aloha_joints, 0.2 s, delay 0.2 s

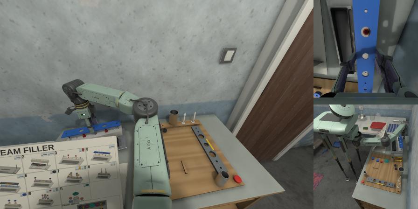R joints 9 101 -86 74 -81 96 -34, 757 293 899, 0 0 -100, 99 17 0, 51. Torso joints 612. Base. Head -9 34. Camera 244 -13 1361, 82 -12 -55, -15 -99 0
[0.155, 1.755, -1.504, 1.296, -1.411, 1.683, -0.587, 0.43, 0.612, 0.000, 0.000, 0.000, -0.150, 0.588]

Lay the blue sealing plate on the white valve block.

[0.158, 1.742, -1.512, 1.305, -1.419, 1.670, -0.583, 0.41, 0.612, 0.000, 0.000, 0.000, -0.150, 0.588]
